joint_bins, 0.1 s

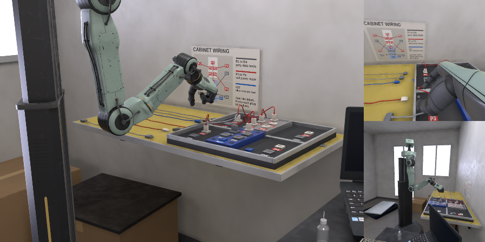R joints -27 0 125 19 -80 26, 461 323 152, -14 52 -84, 96 29 2, 20, tips 19 29 149, 20 83 150, 8 53 89, -14 48 79. Torso joints 731. Base. Camera 111 -1481 531, 15 96 -24, 99 -16 -2

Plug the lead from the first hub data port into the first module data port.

127 131 121 135 126 115 45 128 128 128 128 128 128 128 128 128 128 128 128 128 128 128 128
